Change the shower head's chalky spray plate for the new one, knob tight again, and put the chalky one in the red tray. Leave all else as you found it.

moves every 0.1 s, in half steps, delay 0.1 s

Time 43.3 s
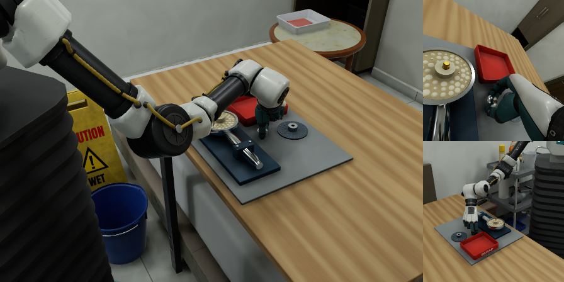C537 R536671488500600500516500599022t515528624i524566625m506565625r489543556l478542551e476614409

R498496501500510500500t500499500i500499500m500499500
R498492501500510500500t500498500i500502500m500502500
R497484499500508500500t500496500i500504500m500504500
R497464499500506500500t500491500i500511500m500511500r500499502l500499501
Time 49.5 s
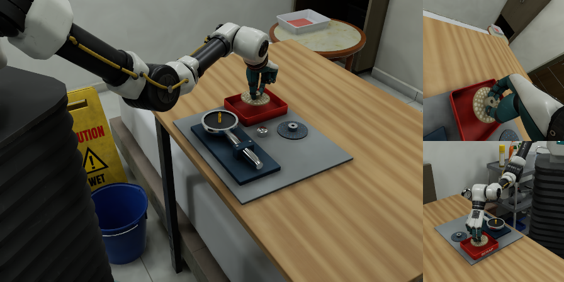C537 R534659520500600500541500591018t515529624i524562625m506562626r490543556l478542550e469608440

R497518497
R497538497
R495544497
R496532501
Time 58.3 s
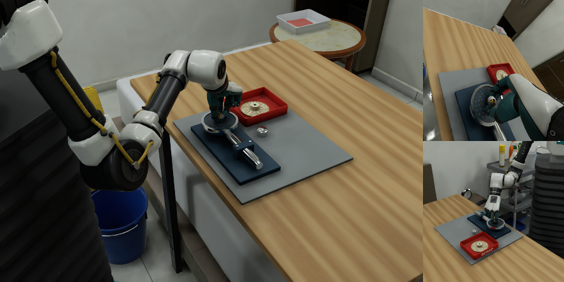C537 R506658488500600500541500591018t516529624i524562625m506562625r490543556l478541551e456626399

R498492501500492500500t500499500i500501500m500501500
R498484501t500497500i500503500m500503500
R498466501500498500500t500495500i500505500m500505500
R508450499500496500500t500487500i500515500m500515500r500498504l500500503
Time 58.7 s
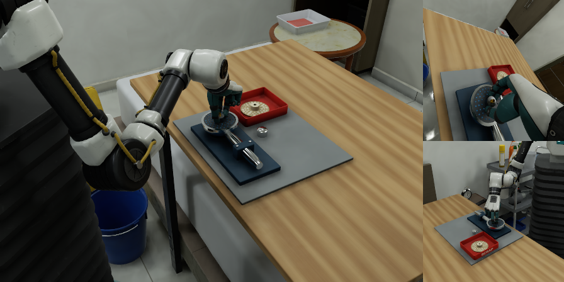C537 R506657488500600500537500593022t516527624i524564625m506564625r490543556l478541551e457625399

R551450501500492500500t499490500i500512500m500513500r500499504l500499503
R599464502500490500500t499494500r500498507l501498506
R626494502500486500500m500502500
R623522503500486500500r500500504l500500503
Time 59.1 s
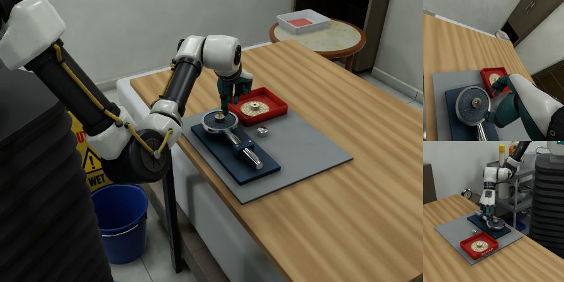C537 R513649488500600500533500594045t515517624i524577625m506577625r490542559l478541554e469619398

R587546502500484500500r500500502l500500502
R547556502501484497500r500500502l500500502
R515546500501486497500
R500528500499490498500r500500501
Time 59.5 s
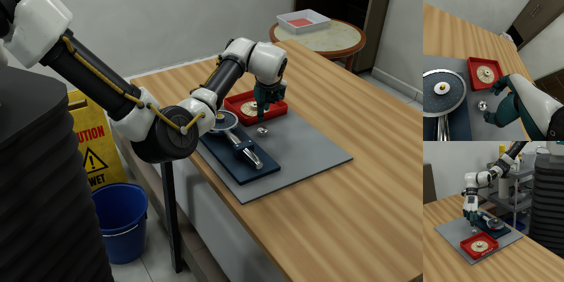C537 R535655488499600500523500597046t515516624i524577625m506577625r490541564l478540558e479613405

R497512499500494500500
R497508499500496500500
Rr500499501
hold
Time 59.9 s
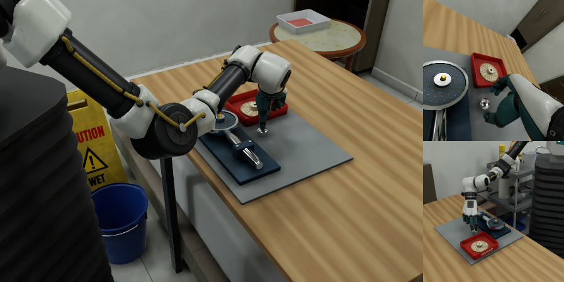C537 R536661488500600500516500599046t515516624i524577625m506577625r490541565l478539559e479613406

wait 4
R496496499
hold
hold
R497496499
hold
R497500499t500504500i499496500m500496500
R497516499t500505500i499498500m500498500r500500499
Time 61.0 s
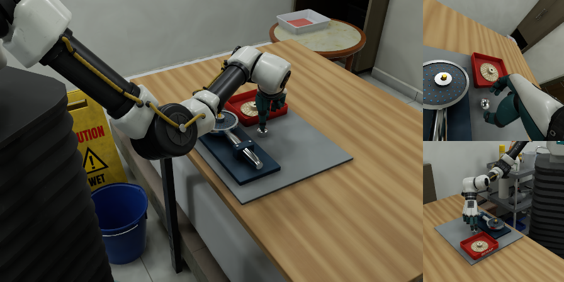C537 R536661488500600500516500599046t515516624i524577625m506577625r490540566l478539559e478613406

R497532499t500504500i500496500m500496500r500501500
R498534501t500505500i500497500r500500499
R498530501t500503500i500496500m500496500r500500501
R498520501t500503500i500495500m500495500r499500500
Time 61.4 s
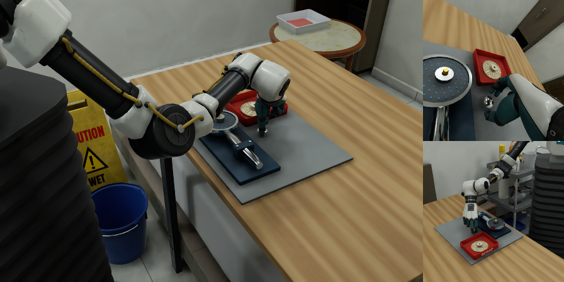C537 R536666488500600500516500599038t515521624i524574625m506574625r490540566l478539559e477614408

R497510499t500503500i500495500r500500501
Rt500503500i500495500m500495500r500501500
Rt500504500i500495500m500495500r501500500
Rt500504500i500495500m500495500
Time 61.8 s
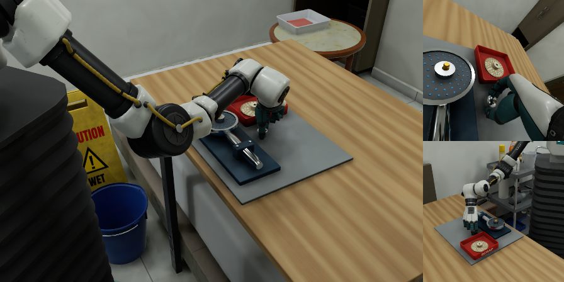C537 R536670488500600500516500599028t515525624i524568625m506568625r490540566l478539559e476614409

R496496501t500499500i500501500m500495500
Rt500506499i499498499m500498499r499500499
R498492501500498500500t501514496i499494498m500496497r499500497l500500498
R497484499500494500500t501518495i499492498m500495497l501500497
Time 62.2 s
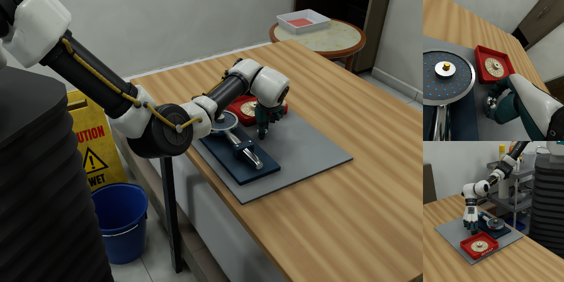C537 R536670488500600500516500599026t515524625i524566626m506564626r491540566l479539559e476614409

R497460499500480500500t501513497i499494499m500495498r500500497
R498430501500460500500i499493498m500494498r500500497l501501498
R485404500502440499500t501513497i499492498m499493498l501500498
R458394499500422500500t501515496i499491498m499492498r500500497l500500498
